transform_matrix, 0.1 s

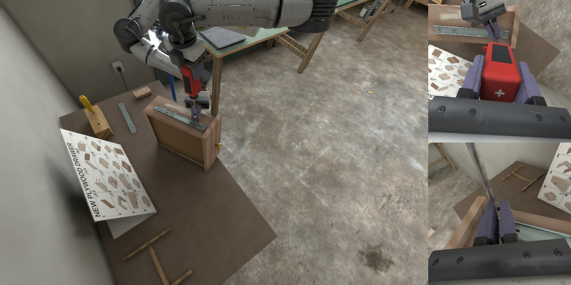R 535 86 1099, 91 37 -20, 36 -93 -5, 7. L 539 81 1314, -17 8 -98, 16 99 5, 42. Base. Camera 964 337 1700, -50 -19 -85, -43 90 5
right matrix: 0.204 0.362 0.910 0.535 0.023 -0.931 0.365 0.086 0.979 -0.053 -0.198 1.099; gripper: 0.007
left matrix: -0.972 0.163 -0.170 0.539 0.152 0.985 0.079 0.081 0.181 0.050 -0.982 1.314; gripper: 0.042
base: 0.000 0.000 0.000

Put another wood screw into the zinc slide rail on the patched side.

right matrix: 0.196 0.368 0.909 0.535 0.025 -0.928 0.371 0.087 0.980 -0.050 -0.191 1.099; gripper: 0.004
left matrix: -0.972 0.163 -0.170 0.539 0.151 0.985 0.078 0.081 0.180 0.050 -0.982 1.315; gripper: 0.032
